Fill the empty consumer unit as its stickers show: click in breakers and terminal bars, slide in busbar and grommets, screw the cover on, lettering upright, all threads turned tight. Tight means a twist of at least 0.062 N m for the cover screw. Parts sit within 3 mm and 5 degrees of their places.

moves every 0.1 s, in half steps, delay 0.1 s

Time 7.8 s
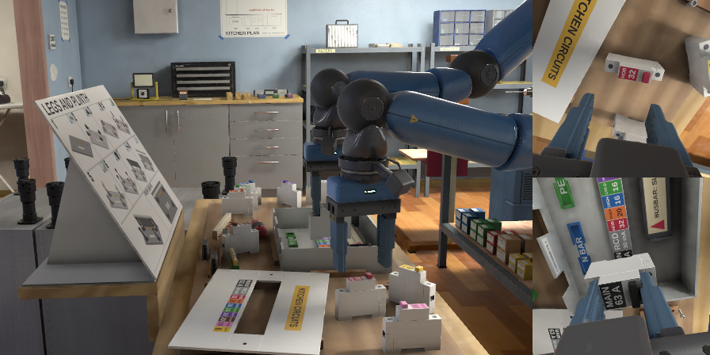C511 R529573530500600500600500506041e604510559 L534575460500600500597500523059e612529470

R505512494500502500500
R506520492
R504528495
R504530498
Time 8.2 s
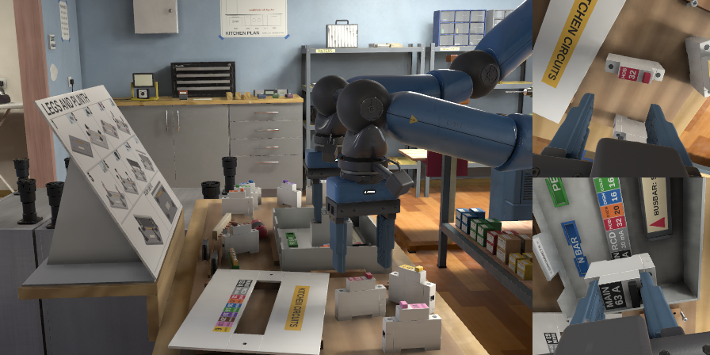C511 R530577529500600500600500505041e604510558 L534575460500600500597500523059e612529470

R506526499
R504518501
hold
hold
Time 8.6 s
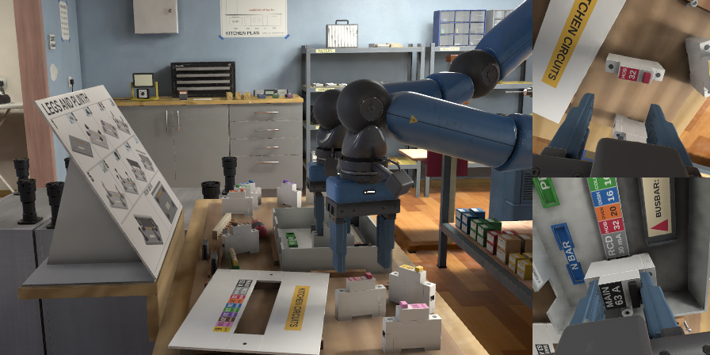C511 R530583529500600500600500505041e604510558 L534575460500600500597500523059e612529470

R503496500
hold
hold
R500502500
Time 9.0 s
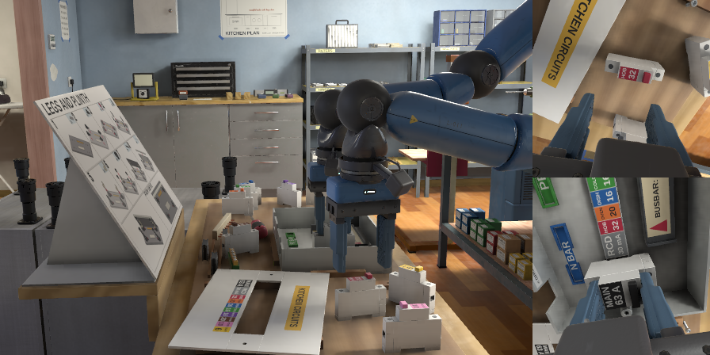C511 R531583529500600500600500505041e604510558 L534575460500600500597500523059e612529470

R500506500
R500510500
R500510500
R502514501
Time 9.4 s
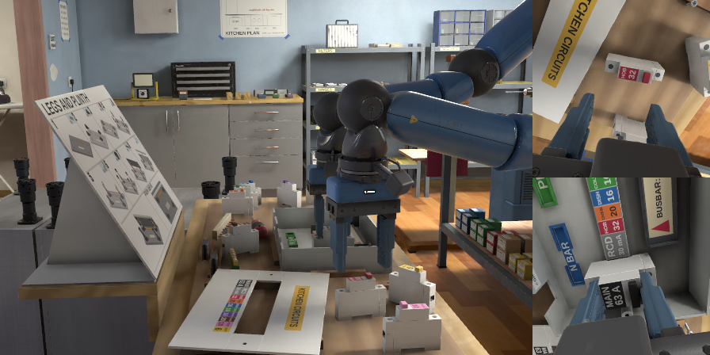C511 R531584529500600500600500505041e604509558 L534575460500600500597500523059e612529470

R502520501
R502526501
R502530501
R504532501
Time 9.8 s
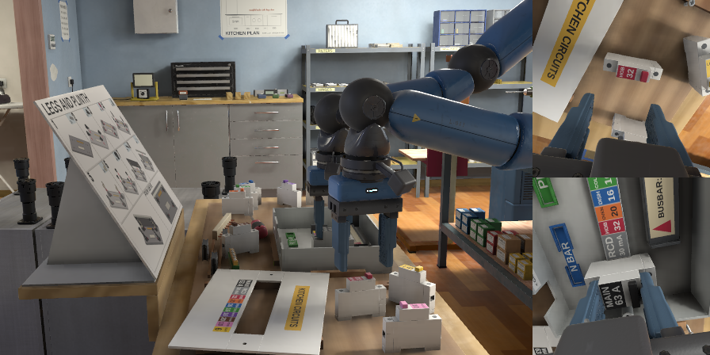C511 R530585529499600500600501505041e603508557 L534575460500600500597500523059e612529470

R504534501
R504538501
R504540501
hold
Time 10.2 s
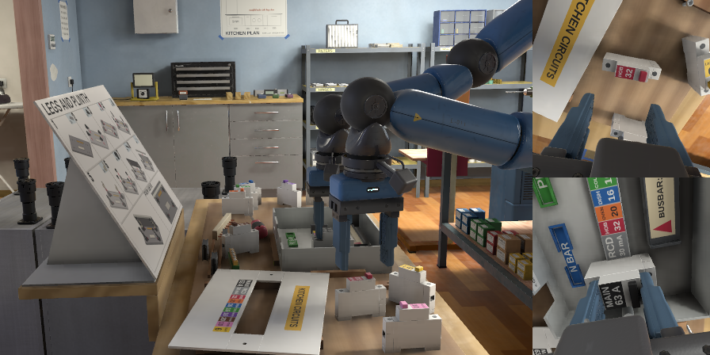C511 R530585529500600500600500505041e601505557 L535575460500600500597500523059e612529470

hold
R503532502
R503526502500500500511
R504516501
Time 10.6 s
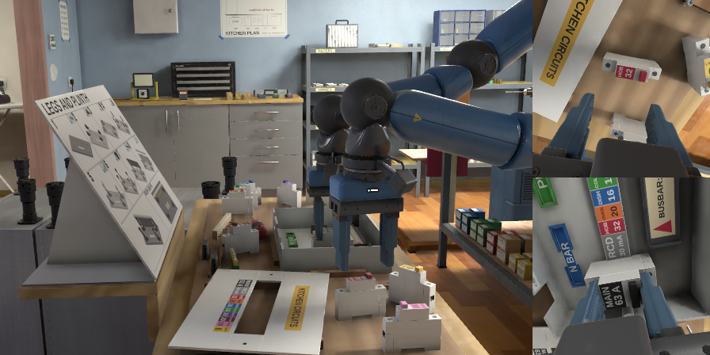C511 R530585529500600500600500505041e601505557 L535575460500600500597500523059e612529470

R503508500
R503506500
R502502501
hold
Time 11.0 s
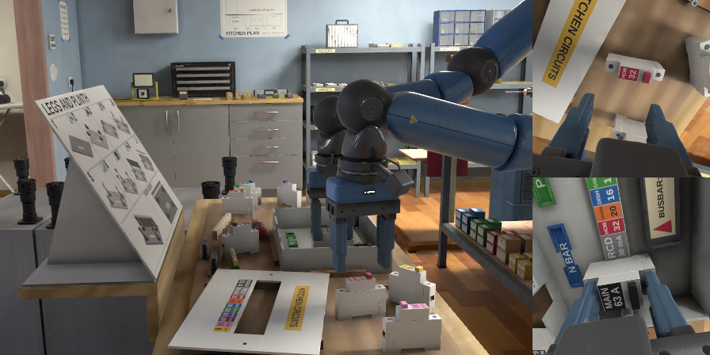C511 R530586529500600500600500505052e603509557 L534575460500600500597500523059e612529470

hold
hold
R502500501
R502492501
R500478500 L502500501
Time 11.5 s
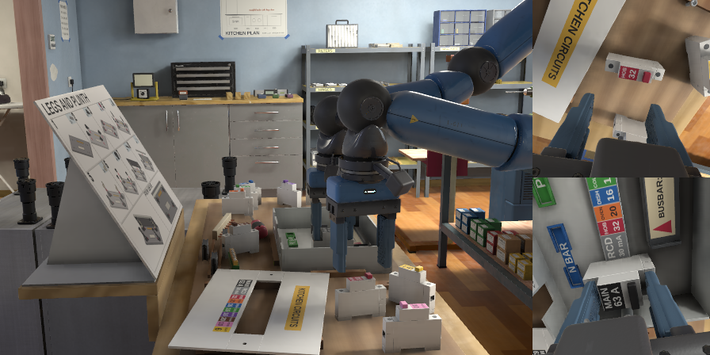C511 R531586529500600500600500505052e603509557 L534575460500600500597500523059e612529470

R500464500
R500458500
R500464500
R500474500
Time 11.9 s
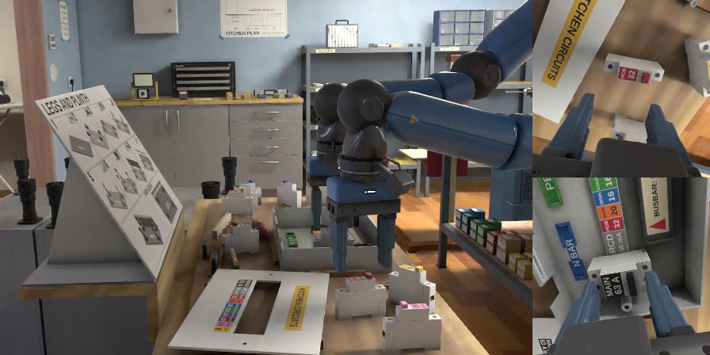C511 R530579529499600500600501505052e605511558 L534575460500600500597500523059e612529470

R502486501
hold
hold
hold
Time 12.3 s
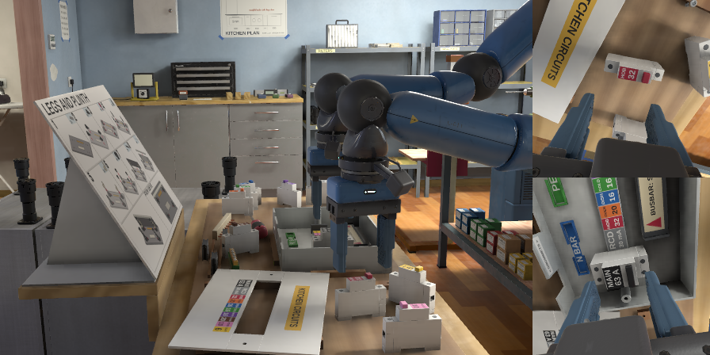C511 R531575529500600500600500505052e605511558 L534575460500600500597500523059e612529470

B501499500
B504497502
B509493504
B514489506
R496502502 B519486507
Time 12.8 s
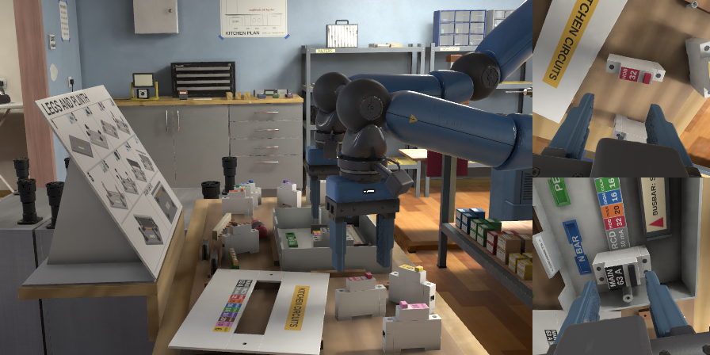C511 R529575529499600500600501505052e603511559 L533575460500600500597500523059e611529471

B522484508
B525482510
B527480511
B529479512
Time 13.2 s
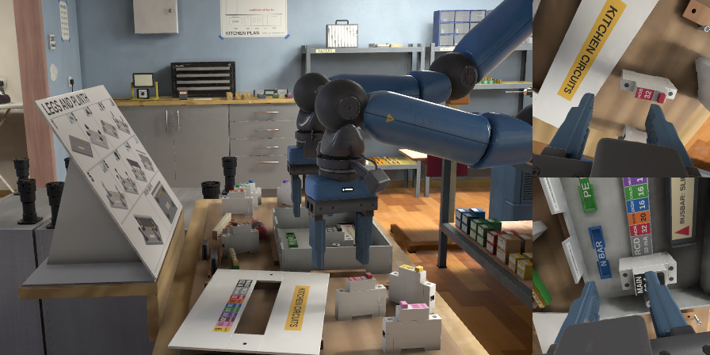C511 R520575533500600500600500508052e593511564 L525575464500600500597500526059e603529477

B530478512
B530478512
B529478512
B528479511
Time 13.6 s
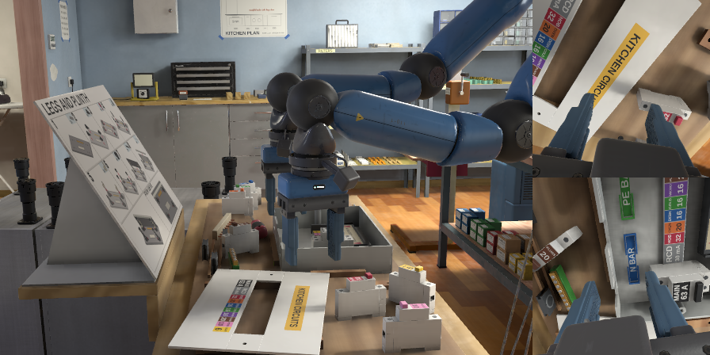C511 R507575537500600500599500512052e579511571 L515575469500600500596500529059e593529484

B526481510
B523483509
B519486508
B515489507
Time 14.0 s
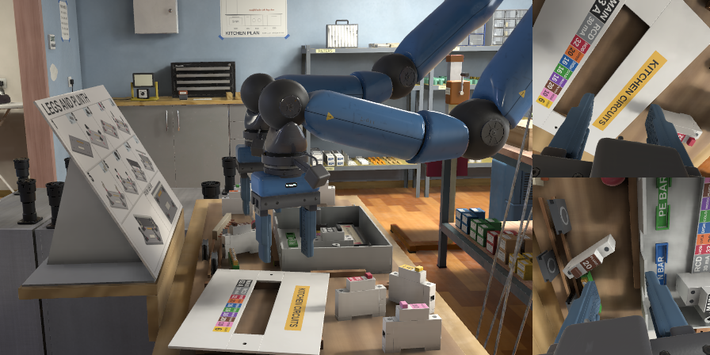C511 R495575541500600500599500515052e567511577 L506575473501600500595500532059e583529490

B511492505
B507495503
hold
hold
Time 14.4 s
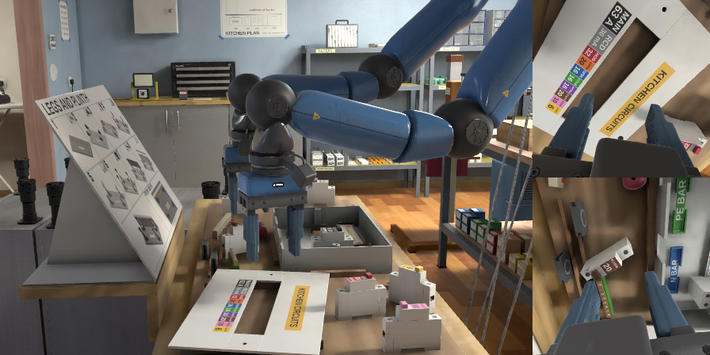C511 R490575542500600500599500517052e561511579 L502575474501600500594500534059e578529493

hold
R503492500e500494500 L503492500e500494500
R500480500e500480500 L500480500e500480500
R499470502e500468500 L499470502e500468500
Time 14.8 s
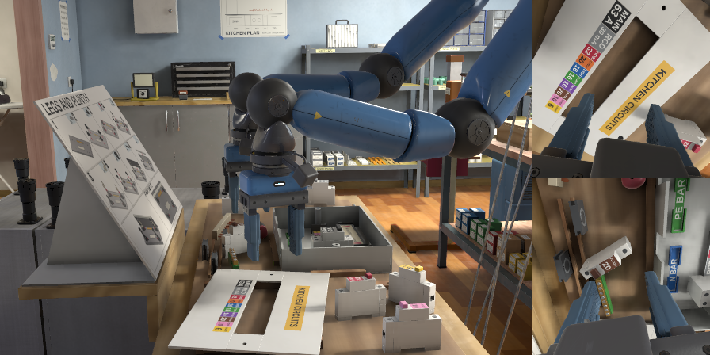C511 R491574541500600500599500517052e561511579 L502575473500600500594500534059e579528493

R499470502e500468500 L499470502e500468500
R502482501e500482500 L502482501e500482500
hold
hold
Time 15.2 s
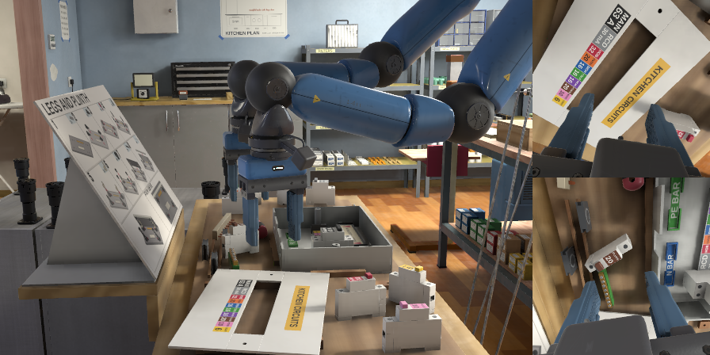C511 R490569542500600500599500517052e561505579 L502569474500600500594500534059e578523493

hold
hold
R500498503
R507500518
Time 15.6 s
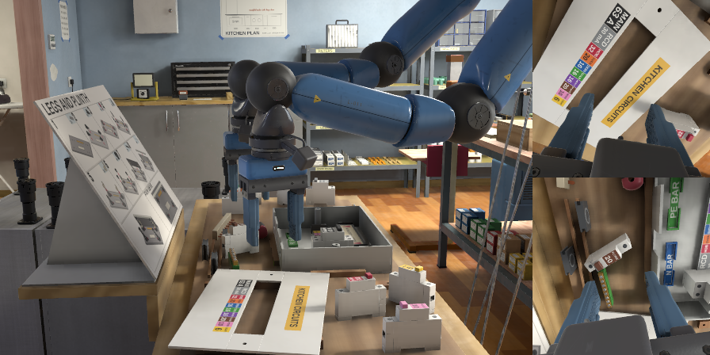C511 R490569542500600500599500517052e561505579 L502569474500600500594500534059e578523493

R517502538500502500500
R529504562500506500500
R535504584500508500507
R541506601500508500500
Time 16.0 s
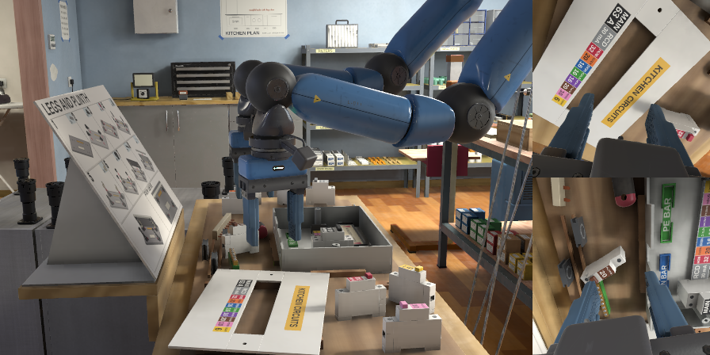C511 R494569549500600500599500514052e566513585 L502569474500600500594500534059e578523493

R545508609500508500500
R547508613501508498500
R547508613501508498500
R548508612501508498500
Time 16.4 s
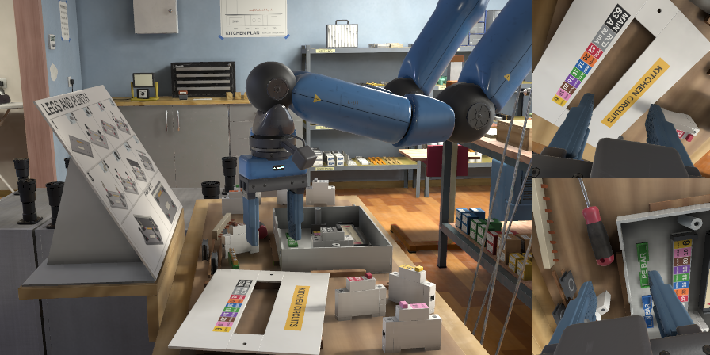C511 R503571573499600500600501508059e579526598 L502569474500600500594500534059e578523493

R547508611501508498500
R546508612501508498500
R547508613501508498500
R547508613500508500500
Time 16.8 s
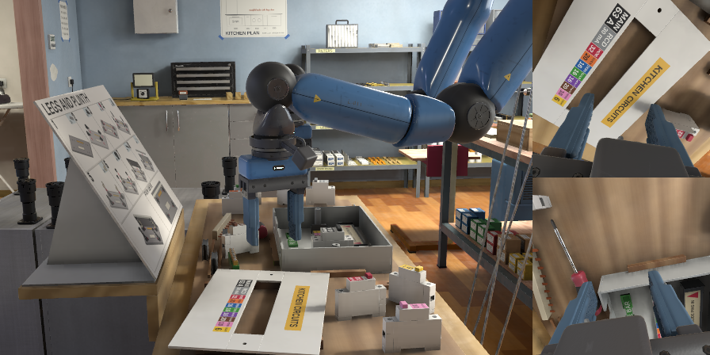C511 R514572598500600499600500502059e591533609 L502569474500600500594500534059e578523493

R546508612500508500500
R546508612503508500500
R544506611503508500500
R542506604501508498500
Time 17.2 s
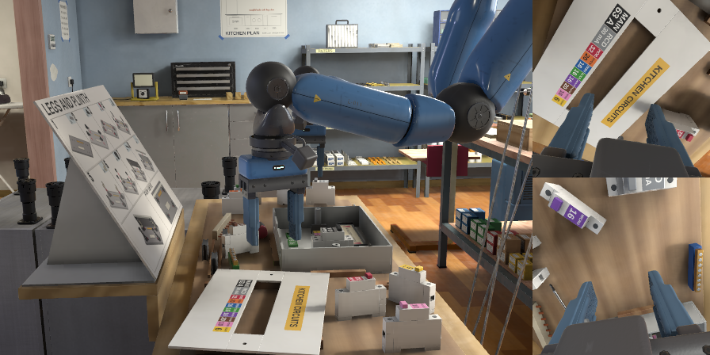C511 R524574623500600499600500496059e601537616 L502569474500600500594500534059e578523493

R539506592501506498500
R530506570501504498500
R518504546503504500500
R508502523
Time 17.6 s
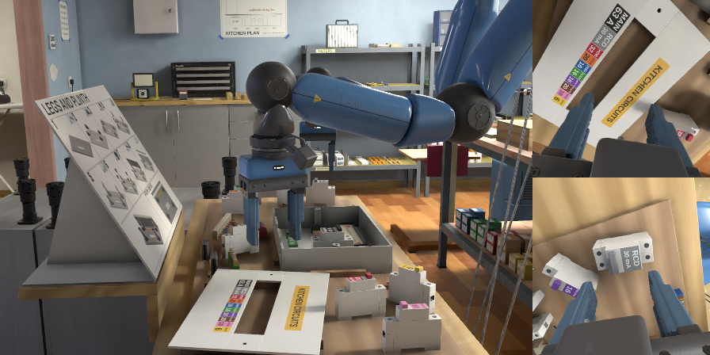C511 R533575642500600499600500491059e606538619 L502569474500600500594500534059e578523493

R502500507
R500498500500500500500
hold
R500502500
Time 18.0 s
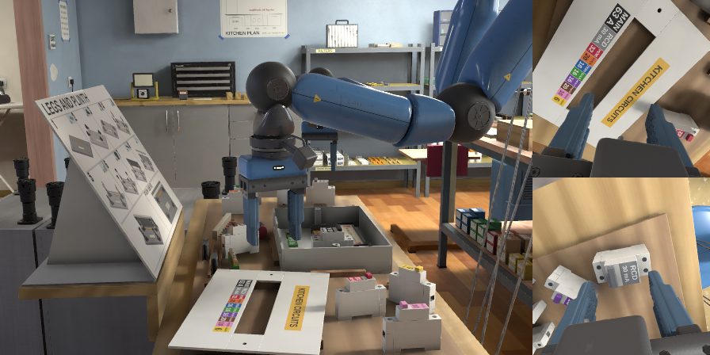C511 R534576645500600500600500490059e607538619 L502569474500600500594500534059e578523493

R500512500
R502522501
R503534500
R503542500500500500460
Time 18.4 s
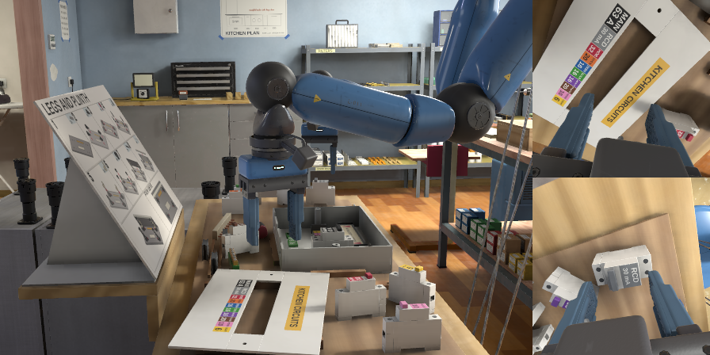C511 R534578645500600500600500490059e607538619 L502569474500600500594500534059e578523493

R503538500500500500460
R500528500500500500460
R500514500
R500502500499500502460
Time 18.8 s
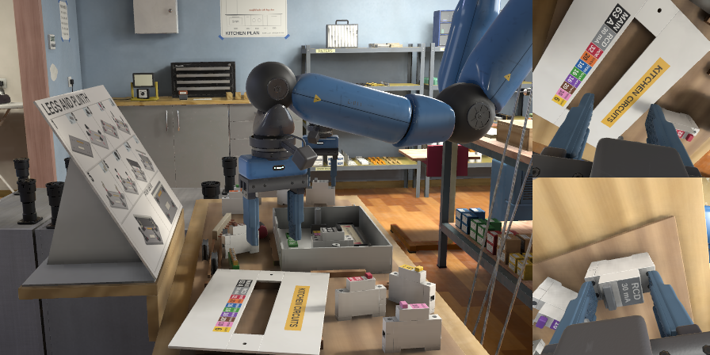C511 R534586645500600500600500490052e609538619 L502569474500600500594500534059e578523493

R500500500500500503460
hold
hold
hold
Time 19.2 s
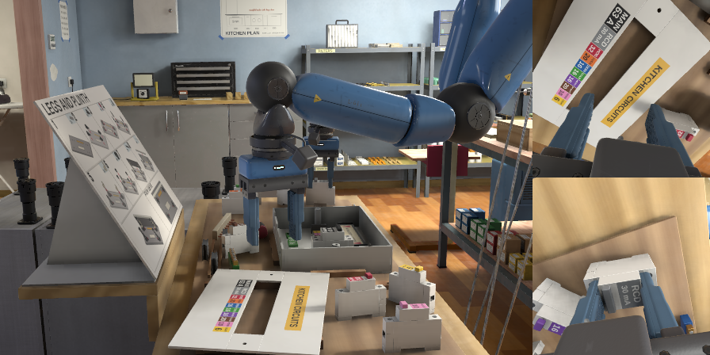C511 R535587645500600500600500490041e609539619 L502569474500600500594500534059e578523493

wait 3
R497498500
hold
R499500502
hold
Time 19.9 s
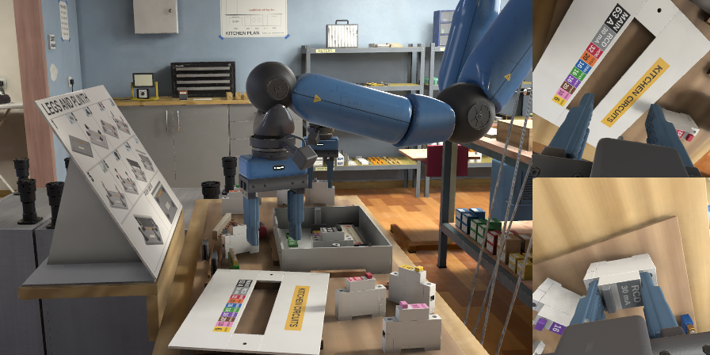C511 R534587645500600500600500490041e609539619 L502569474500600500594500534059e578523493

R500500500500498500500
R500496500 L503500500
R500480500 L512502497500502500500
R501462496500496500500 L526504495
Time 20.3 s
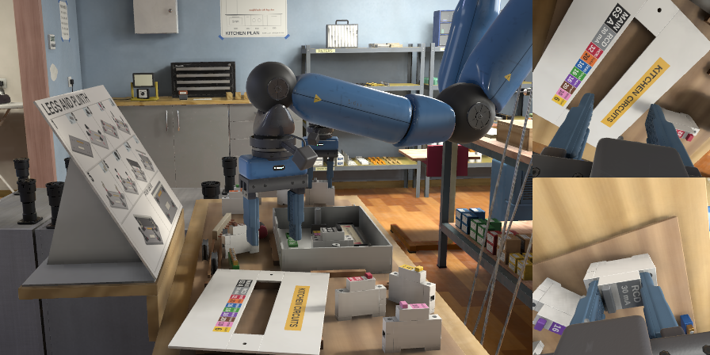C511 R534587645500600500600500491041e609538619 L502569474500600500594500534059e579523493

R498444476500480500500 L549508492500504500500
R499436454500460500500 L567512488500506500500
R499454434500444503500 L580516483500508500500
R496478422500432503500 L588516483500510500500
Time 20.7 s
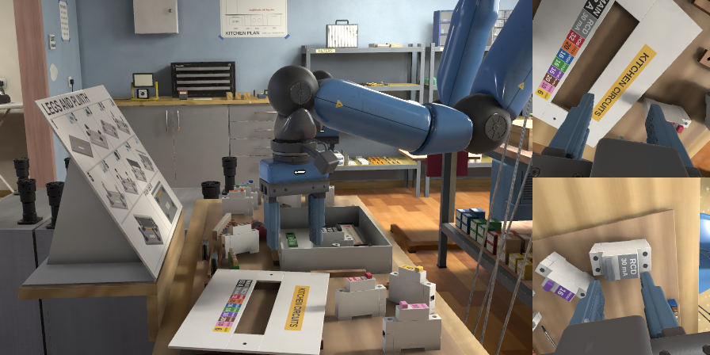C511 R534576640500600500600500507042e608538618 L512571472500600500595500531059e587528493

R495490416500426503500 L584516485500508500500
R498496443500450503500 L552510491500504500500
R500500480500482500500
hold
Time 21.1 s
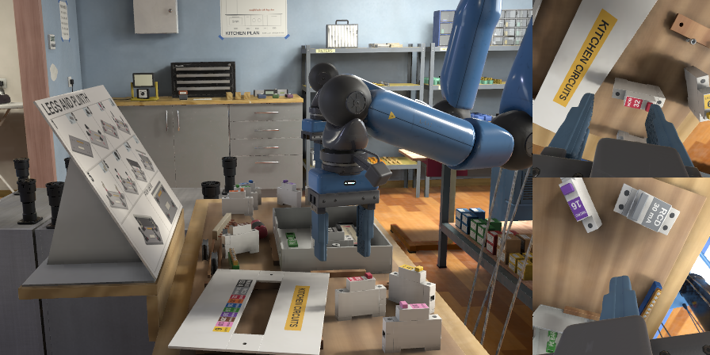C511 R533572624497600501585502552000e610539615 L528574469499600500597501526059e601535495

hold
R500502513500510500540 L500500500500500500500
R502504527500524500540
R503506545500540497540
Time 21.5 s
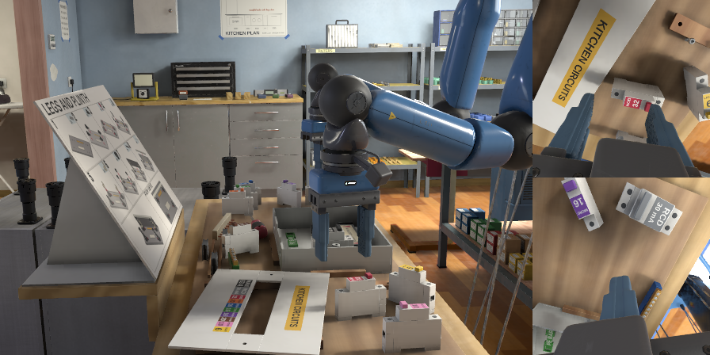C511 R533573625497600501586502551000e610539615 L528574469500600500597500525059e601535495

R503508560500550497540
R501510566498556499540
R499510564498554499540
R500508550500542497535
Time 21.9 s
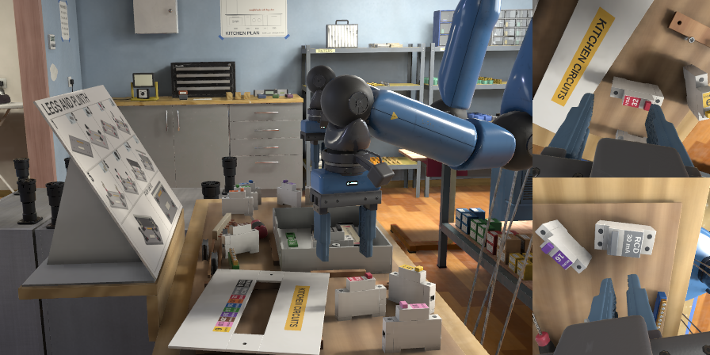C511 R533574637499600500599501517024e608538618 L529574469500600500597500525059e602535495

R500506533501528498500
R501502516502516501500
hold
R500498500500500500500
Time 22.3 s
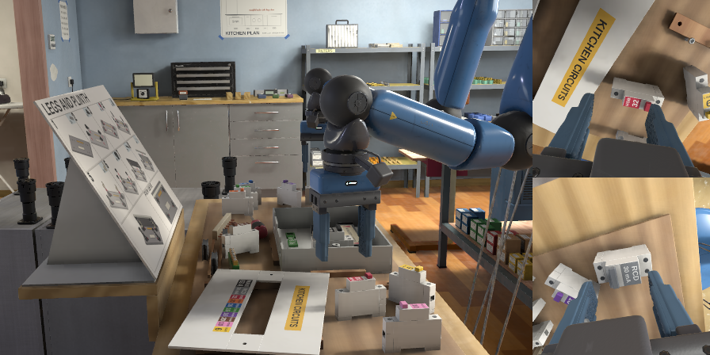C511 R533576645500600500600500493059e606538620 L528574469500600500597500525059e601535495

hold
R500502500
R503512500
R503522500
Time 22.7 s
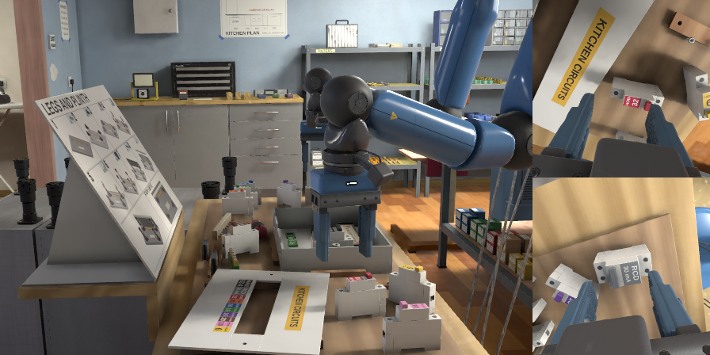C511 R533576645500600500600500493059e606538620 L528574469500600500597500525059e601535495

R503532500
R504540498500498500460
R504538498500498500460
R503528500500500500460
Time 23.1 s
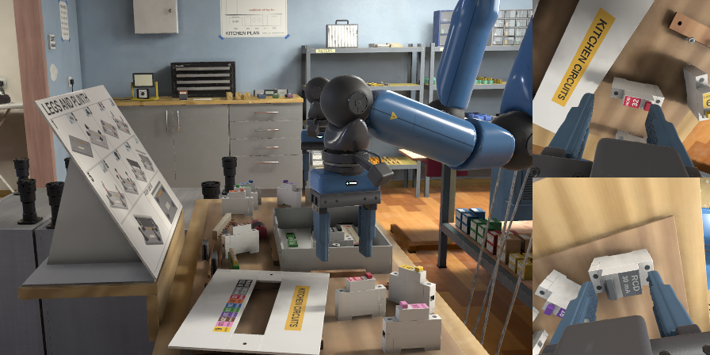C511 R534583645500600500600500493059e608538619 L528574469500600500597500525059e601535495

R500514500
hold
R502500501500500500460
R502500501500500500490
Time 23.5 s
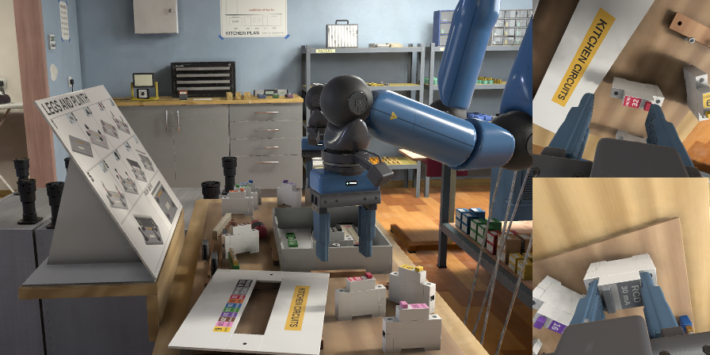C511 R534587645500600500600500493041e609538619 L528574469500600500597500525059e601535495

R502500501500500500490
R502500501500500500490
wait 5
R501482498 L511502498500502500500
R500462493500494500500 L524504498
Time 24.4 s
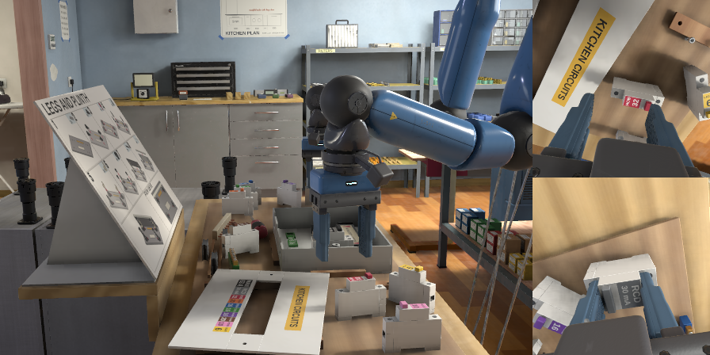C511 R534587645500600500600500493041e609538619 L528574469500600500597500525059e601535495

R498442476500478500500 L528504496500502500500
R498432456500462500500 L526506495
R495450436502444501500 L516504495500502500500
R495474421500432503500
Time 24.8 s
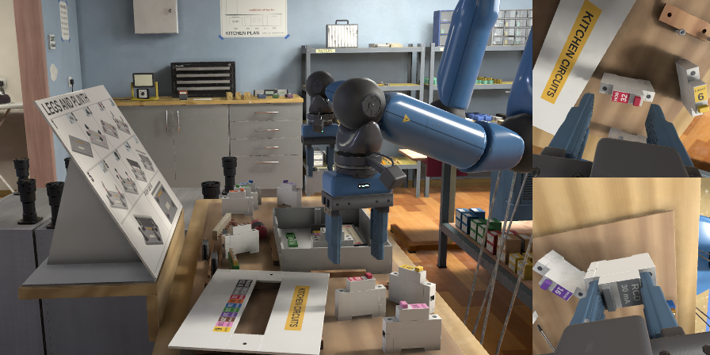C511 R534576640500600500600500509041e608538618 L534575468500600500597500524059e606536496

R495488416500428503500
R494492418500428503500
R496494419500428503500
R497494418500428503500
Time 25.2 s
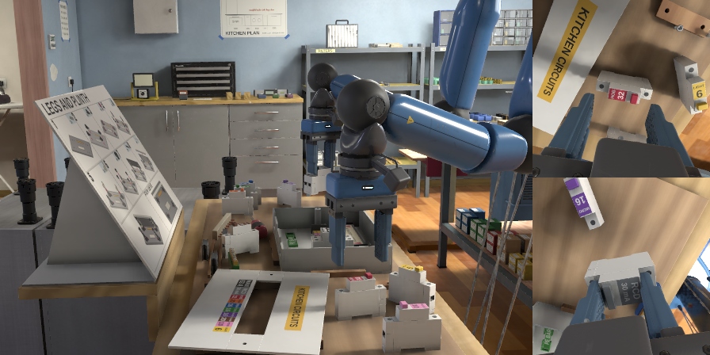C511 R533572622498600501580501560041e610539615 L534576468500600500597500523059e606536496

R497492418500428503500
R495492416500426503500
R495492416502428501500
R495492416500428500500
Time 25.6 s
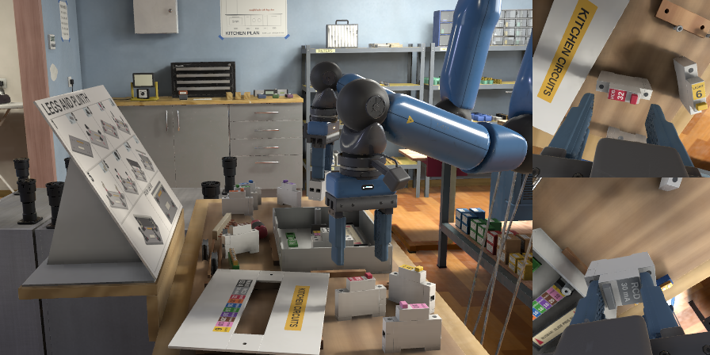C511 R532571603495600500535502593041e609539612 L534575468500600500597500523059e606536496

R494492418500428500500
R496492419502428501500
R497492418502428501500
R497492418503428500500
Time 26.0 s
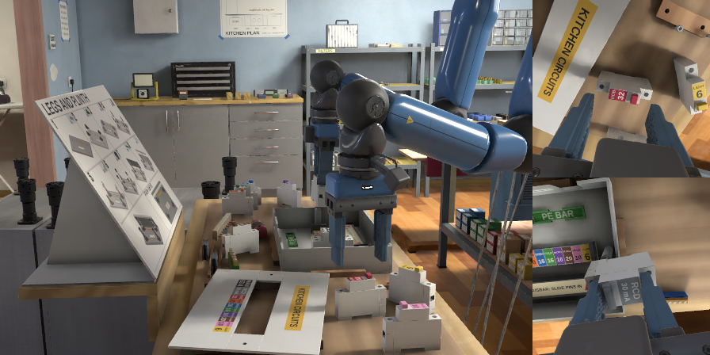C511 R530570585496600499480500598041e605538608 L534576468500600500597500523059e606536496

R497492418501428498500
R497492418501428498500
R499492419501428498500
R499492419502426497500
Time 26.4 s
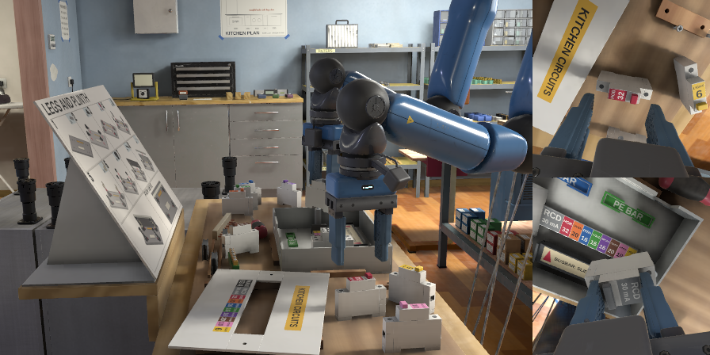C511 R530569566497600499431499572041e599535601 L534576468500600500597500523059e606536496

R496490419502428497500
R496492419502428497500
R498502423501430498500
R499518432500440500500
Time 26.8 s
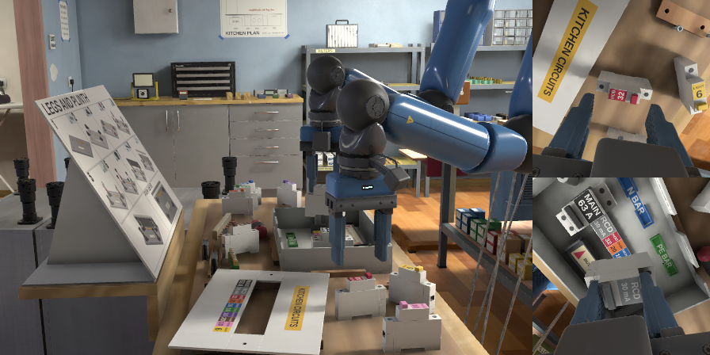C511 R529568548500600501403500524041e592531591 L534576468500600500597500523059e606536496

R500542457499464502500
R502558484 L502498501
R504556498
R504542501
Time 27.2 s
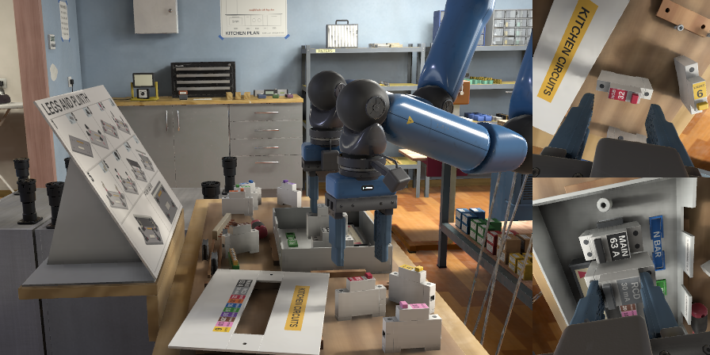C511 R528576538500600501400500494041e591529587 L534576467500600500597500523059e606536496

R504522501
hold
R501498498500500500500
hold
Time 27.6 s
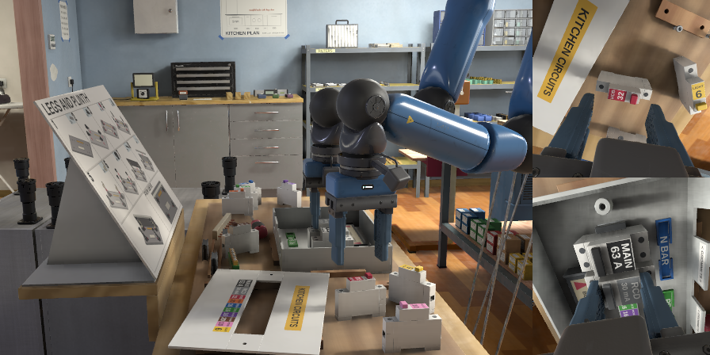C511 R529582538500600500400500495041e592530587 L534575468500600500597500523059e606536496

hold
R503502500501500498500
R507508498
R505510496
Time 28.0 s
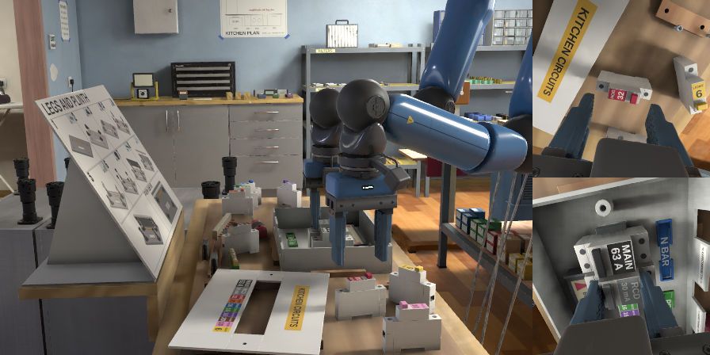C511 R529583537500600501400500495041e591530587 L534575468500600500597500523059e606536496

R504516501500498500500
R503522500
R503524500
R502530501
